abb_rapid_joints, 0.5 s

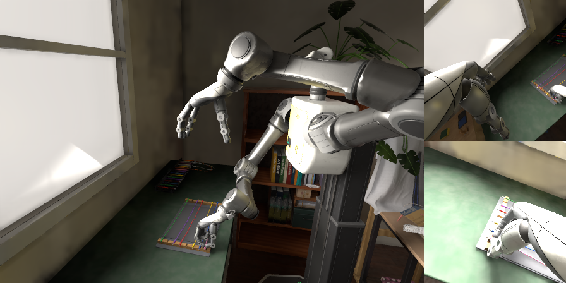R joints 35 3 -80 88 -6 -82 110, 489 181 20, 6 30 -95, 98 -20 0, 0, tips 18 43 122, 19 58 123, 7 47 77, -11 44 69. L joints 55 112 -26 130 108 -65 27, 482 382 548, 0 0 -100, -94 34 0, 104, tips 9 10 133, 25 -112 135, 6 -113 135, -11 -113 131. Torso joints 829. Base. Camera 451 1007 718, 2 -96 -29, -100 -3 2
T_ROB_R: MoveAbsJ [35.0,2.7,-80.4,88.4,-6.3,-82.0,110.4], vmax, fine, tool0;
T_ROB_R: g_MoveTo 0.0;
T_ROB_R: Set_thumb [18.4,42.6,121.7];
T_ROB_R: Set_index [19.4,58.2,122.7];
T_ROB_R: Set_middle [7.1,46.9,76.9];
T_ROB_R: Set_ring [-10.7,43.6,69.0];
T_ROB_L: MoveAbsJ [55.5,111.5,-26.2,130.5,108.4,-65.0,27.2], vmax, fine, tool0;
T_ROB_L: g_MoveTo 103.7;
T_ROB_L: Set_thumb [8.8,10.0,133.1];
T_ROB_L: Set_index [24.9,-112.4,134.9];
T_ROB_L: Set_middle [6.5,-112.6,135.3];
T_ROB_L: Set_ring [-11.3,-113.3,131.3];
Set_torso [828.7];
Set_base [0.0,0.0,0.0];

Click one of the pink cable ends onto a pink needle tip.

T_ROB_R: MoveAbsJ [35.4,2.8,-79.1,91.3,-5.7,-84.7,108.9], vmax, fine, tool0;
T_ROB_R: Set_thumb [18.4,46.6,120.9];
T_ROB_R: Set_index [19.4,55.2,122.1];
T_ROB_R: Set_middle [7.2,47.0,72.2];
T_ROB_R: Set_ring [-10.7,44.3,64.0];
T_ROB_L: MoveAbsJ [55.5,111.6,-26.2,130.5,108.4,-65.0,27.2], vmax, fine, tool0;
Set_base [0.2,0.0,0.0];
